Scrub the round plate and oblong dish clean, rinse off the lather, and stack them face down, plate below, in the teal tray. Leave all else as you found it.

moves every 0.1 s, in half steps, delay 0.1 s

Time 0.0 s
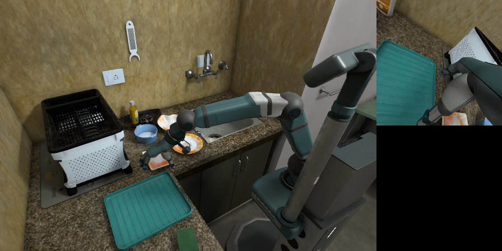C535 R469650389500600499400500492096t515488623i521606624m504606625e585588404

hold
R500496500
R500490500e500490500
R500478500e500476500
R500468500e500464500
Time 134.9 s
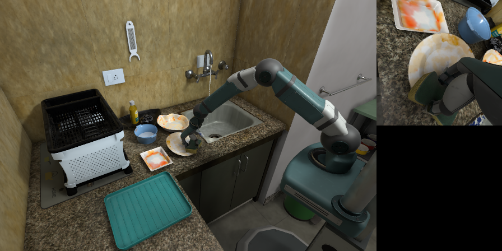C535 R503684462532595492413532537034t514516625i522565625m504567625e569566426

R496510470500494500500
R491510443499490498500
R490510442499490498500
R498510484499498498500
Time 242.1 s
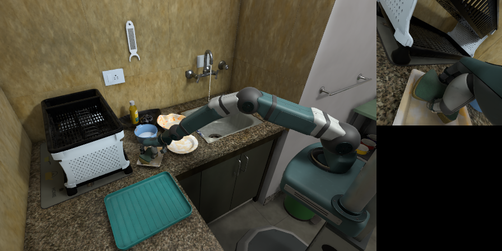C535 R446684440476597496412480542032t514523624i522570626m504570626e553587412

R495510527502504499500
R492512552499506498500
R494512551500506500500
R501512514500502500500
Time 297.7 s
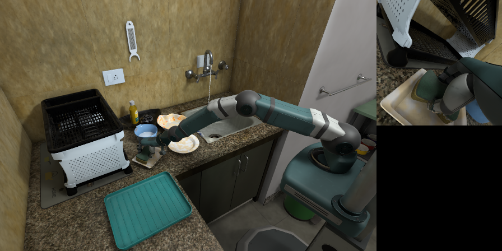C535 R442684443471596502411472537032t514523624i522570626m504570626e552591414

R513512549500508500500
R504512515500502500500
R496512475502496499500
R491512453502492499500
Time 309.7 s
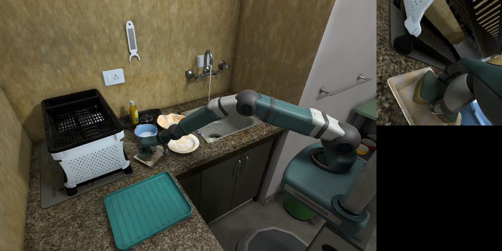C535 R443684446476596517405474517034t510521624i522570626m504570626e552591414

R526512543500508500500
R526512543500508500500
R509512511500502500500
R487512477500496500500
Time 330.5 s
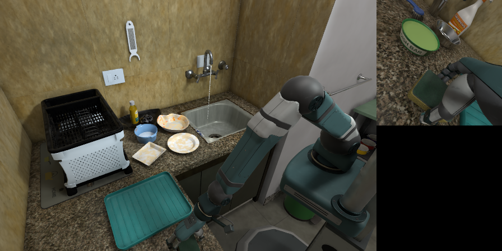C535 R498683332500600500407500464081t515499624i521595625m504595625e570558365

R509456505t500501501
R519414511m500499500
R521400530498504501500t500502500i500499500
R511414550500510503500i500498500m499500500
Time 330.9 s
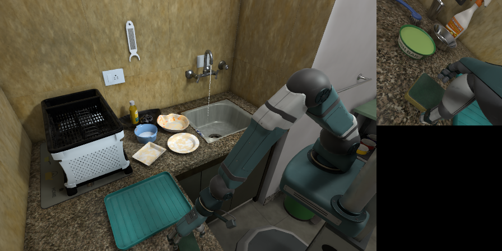C535 R500675333500600500407500464080t515499624i521594625m505594625e575552367

R495446575498514504500t501508501i500493501m500498500
R486474595499520506500t500504500i500495500m500495500
R482494606498522507500t501511501i500492501m500496500
R479500609499522508500t500502500i500497500m500496500
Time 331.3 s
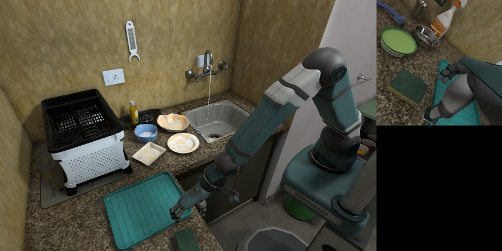C535 R500662348497600499404496473071t515505625i521589626m504592625e583543375

R480502610499522508500t500504500i500496500
R485500611499522508500t500513499i500490499m500494499
R492500613501522507500t500499500i500500499m500499500
R495500613501522507500t500510499i500492500m500494500
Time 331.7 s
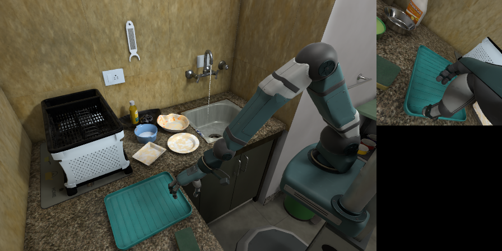C535 R496662370490600499401490489059t515511625i521583625m504587625e582542383

R500500612501524507500t500497499i500502500
R505500613502524509500t500501499i500498500m500495500
R510500612502522509500t500499500i501500500m500499500
R514500611502522509500t500502500i500497500m500495500
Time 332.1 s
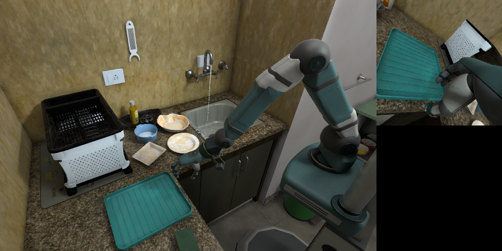C535 R495662393485599501401485506051t515515624i521580625m504582625e582542392

R518502610502524509500t500507500i500495500m500498500
R523500609502524509500t500504500m500496500
R527500609503522508500t500504500
R531500608503522508500t501513498i500491499m500494499
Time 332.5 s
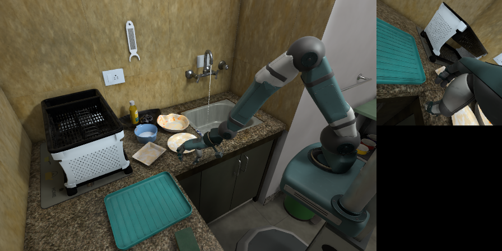C535 R499662415479598504405478523043t515519624i521575625m504579625e583542400

R536502607503524508500t500502500i500497500m500495500
R542502605503524508500t499502500i500497500m500495500
R543500603505524506500t499498501m500496501
R544504601506522508500t500506499i500496499m500499499
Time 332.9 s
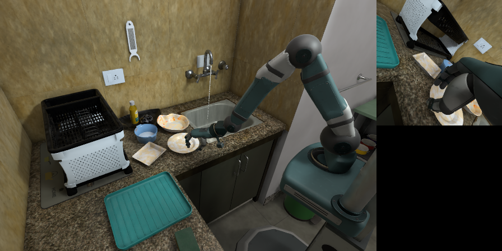C535 R506662437475596510411473538033t516524624i521570625m504573625e585542408

R541522587512520521500t502519495i500488497m500495498
R536542568520516535500t500504500i500498500m500498500
R524562540527510545500t501511497i500493499m500494499
R514568514530504548500t499494502i500504502m500502501
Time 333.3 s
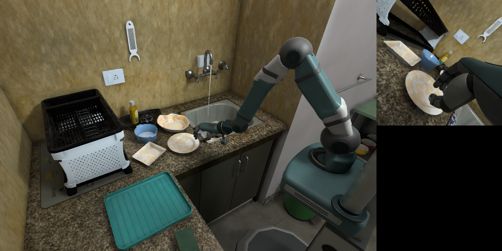C535 R513666455463590522423457547015t516535622i521563623m504569624e582548418

R507546499520500532500t499491502i500504501m500500501
R503518498510500513500
hold
hold
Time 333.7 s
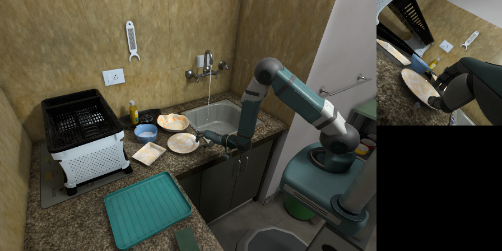C535 R514675457445576535436435540025t515528624i521567625m504569625e570565427

R492524503506500511500
R487544506512500521500
R480544510512500521500
R476526511508500514500
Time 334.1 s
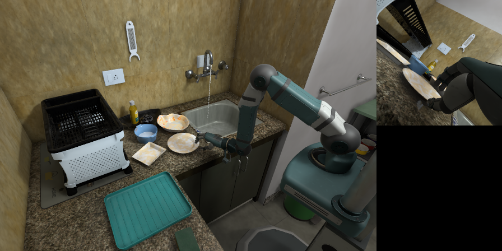C535 R513679458439570538441428537028t515525624i521568625m504568625e566574429

R474512513
R474504515t500502500m500499500
R476502514500500500500t500501500i500499500
R483500511t500504500i500496500m500496500
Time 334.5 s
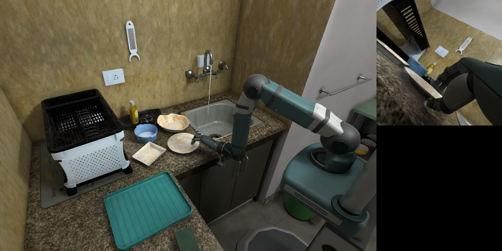C535 R507683461435564540445424534028t515525624i521568625m504568625e563582431

R492502503t501509498i500496499m500497499
R502504499t502519495i500490498m500494498
R503506498t503528489i499484494m500492496
R503506498t503527488i499483494m500491496
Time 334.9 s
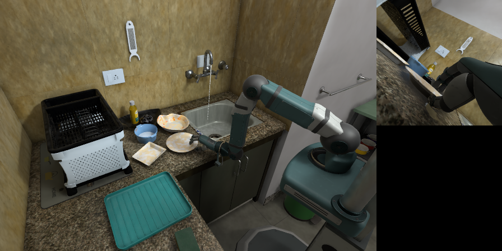C535 R505683462435564540445423534015t516533623i521563624m504564625e563583431

R503504498t502520490i499487494
R506504498t503521489i499484493m500494498
Rt503524487i499482492m500492497
Rt504525486i500480491m500490497
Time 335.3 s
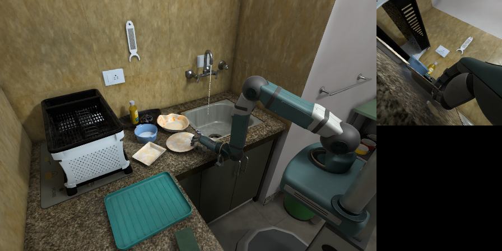C535 R506684461435564540445423534000t516544620i520558623m504559622e563584431

R500500500
Rt505526486i503480492
Rt504525488i501482493m501491497
Rt504527485i501481491m501491496
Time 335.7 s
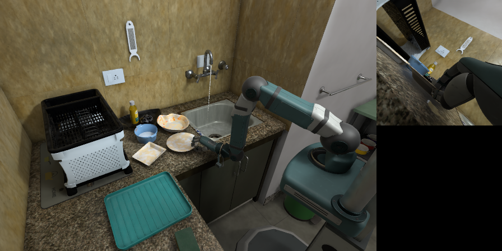C535 R506684461435564540445423534000t516543620i518557623m504558623e563584431

Rt505528484i503480490m501491496
Rt505530482i500478489m500488495
Rt503531482i495479490
hold
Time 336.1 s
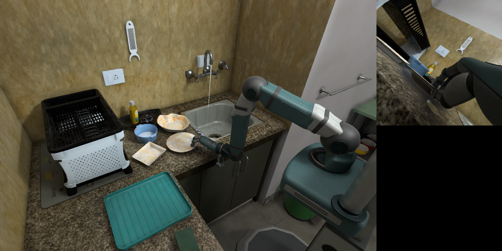C535 R506684461435564540446423534000t517543621i522556623m504557624e563584431

hold
hold
R500470500498500494500
R498438501494500489500
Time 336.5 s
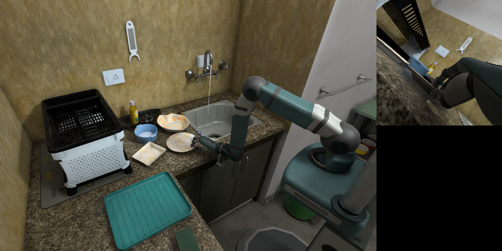C535 R506684461435564540446423534000t517542622i523555624m503557624e563584431

R500422500492500486500
R501424502492500486500
R498424501492500486500
R498424501491500489500t503529483i496478488m502488494
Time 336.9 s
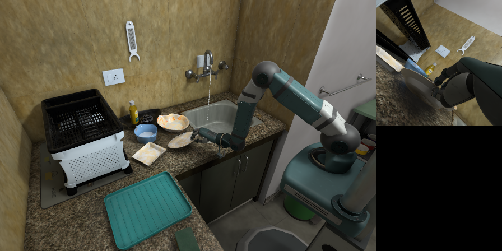C535 R506671461440571537439430537000t517545621i523556624m503557624e570566427

R498422501491500489500
R498428501493500488500
R500454500t502526484i497476487m501487493
hold
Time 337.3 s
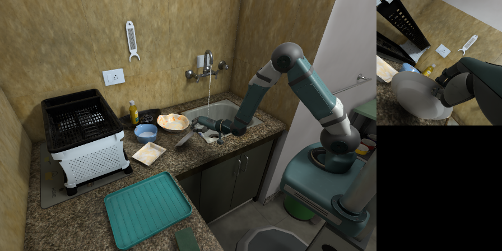C535 R506655462447578533434437541000t517547620i522557624m504558625e582549419

R498498501
hold
R502492499501500502500t503525486
R508466497507500512500
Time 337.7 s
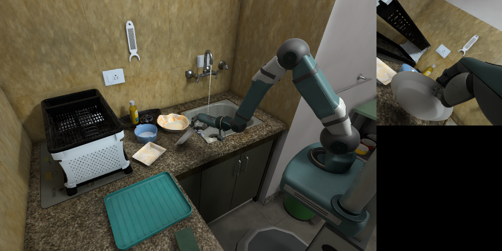C535 R506653462448579532433438541000t517547620i521558624m505558625e583547418

R512436496514500524500
R518424504518502529500
R521432517518506529500
R525450544518510529500
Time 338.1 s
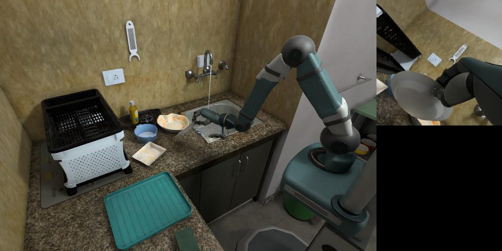C535 R508642461438568539442427536000t517547620i521558624m505557625e586545417

R529468566518514529500
R533480581518518526500
R535484587519518524500t502524486i498475487m500486492
R536484591520518525500
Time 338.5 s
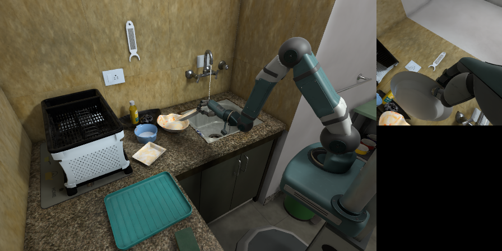C535 R514633474430549553462413530000t517547620i521558624m505557625e586548423

R537486593520518525500
R536486594521518524500
R533486594523518523500
R529486592525516521500
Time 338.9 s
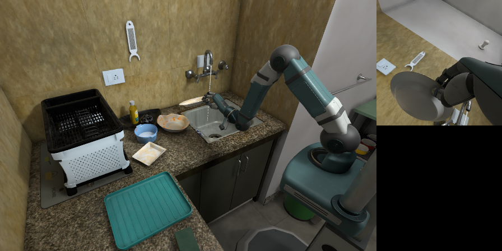C535 R521629493431528567481404521000t517547620i522558625m503557625e585557435

R526488591525516519500m502485491
R521488591526516517500
R519488589526516517500
R522490589525514516500
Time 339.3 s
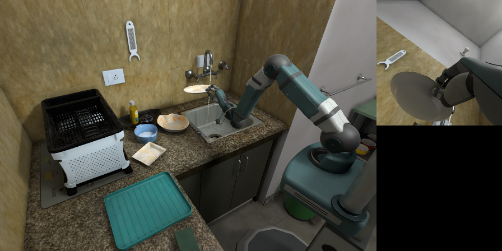C535 R526625513437506578496400504000t517547620i522558625m504557625e585569446

R529492589521514514500
R538496584514512512500t502523487i498474486
R546498578507510509500
R553500573502510506500
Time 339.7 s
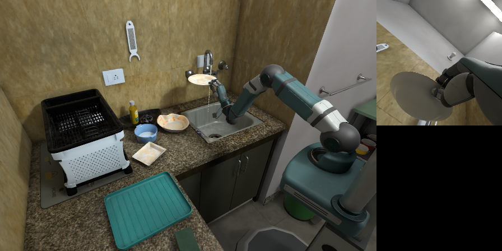C535 R532623532446487583506401489000t517547620i522558625m504557625e587582455

R553502570501510504500
R553502570501508507500
R549502566499506506500
R532500541500504503500
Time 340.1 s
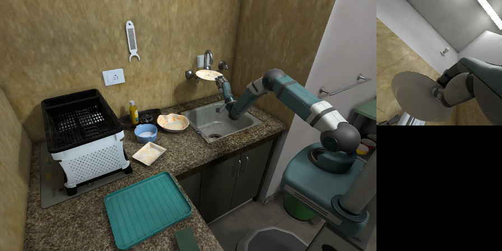C535 R543623547452484586510401487000t516547620i520558624m504557625e593588461

R516498513
hold
hold
R501500502t504528484i500475488m501486494
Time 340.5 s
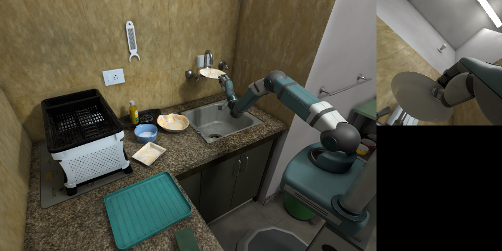C535 R547623552454484587511401487000t516547620i520558625m504557625e595590463

hold
hold
R496498498
R495498497t504528483i500473487m500485492
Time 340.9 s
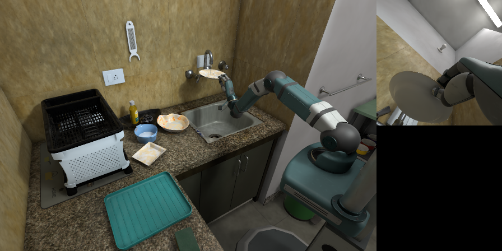C535 R547624552454484587511401487000t516548620i520558625m504558626e595590463

R493498495
R493500495
R495500497501498502500
hold
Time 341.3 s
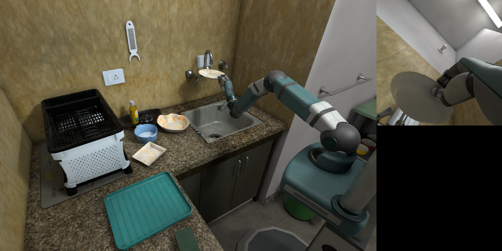C535 R546623551453484587511401487000t516547620i520558625m502557626e595590463

hold
hold
R503498500
R505498503
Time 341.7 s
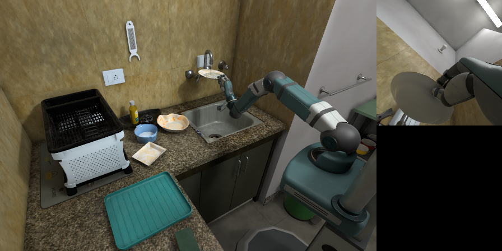C535 R545624551453483587511401487000t516547620i520558625m502557626e594590463

R507498505500502500500
R508500504
R508500504
R508498504503502500500
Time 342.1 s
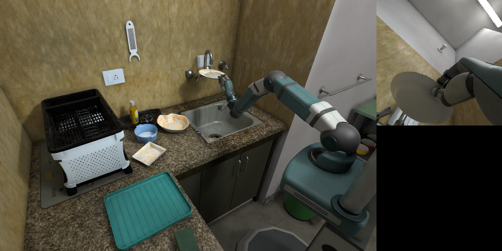C535 R546624552454484587511401487000t516547620i520558625m502557626e595590463

R508498504
R507500502
R505500503500500500500
hold
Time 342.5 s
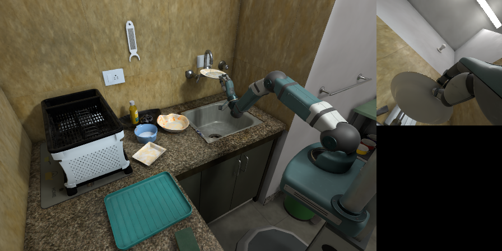C535 R548623553454483587511402487000t516547620i520558625m502557626e596590463

R503498500
hold
R499498498
hold
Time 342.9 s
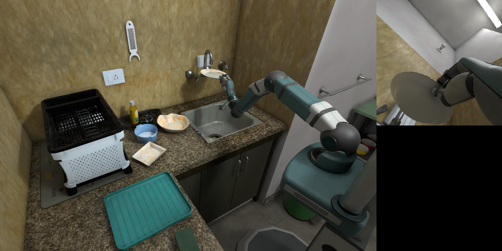C535 R548623553455483588511401487000t516547621i520558625m502557626e596590463

R495500497
R493500495
R492500496
R492498496501498502500
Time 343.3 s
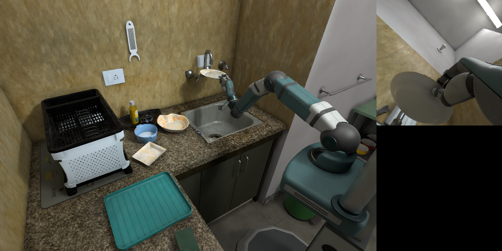C535 R547624552454483587511401487000t516547621i520558625m502557626e595590463

R492498493
R492498493500498500500
hold
R496500498
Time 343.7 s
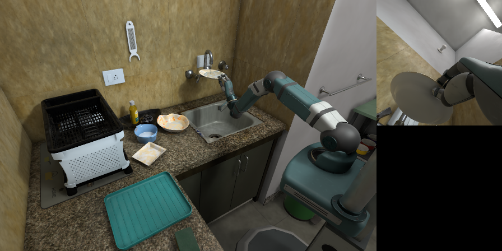C535 R546623552453483587511401487000t516547621i520558625m502557626e595590463

R496500498
hold
R500498500
R504498502
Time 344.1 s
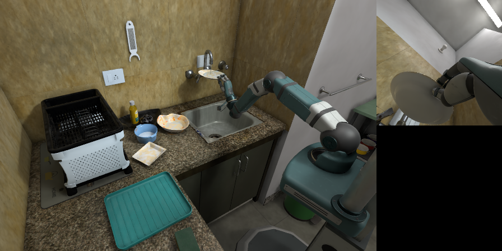C535 R545624551453484587511401487000t516547621i520558625m502557626e594590463

R505498503
R507498502
R507498502503502500500
R508498504
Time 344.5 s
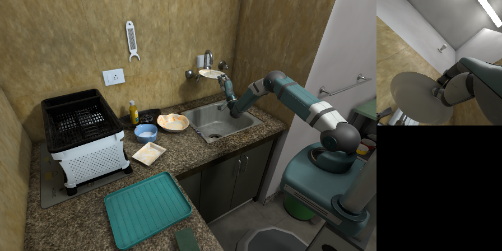C535 R546623552453484587511401487000t516547621i520558625m502557626e595590463

R508500504
R508500504500502500500
R508500504
R505498503
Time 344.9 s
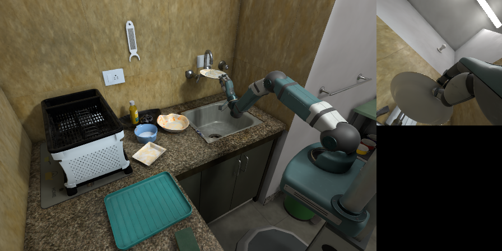C535 R548624553454483587511401487000t516547621i520558625m502557626e595590463

R504498502
hold
hold
R499498498
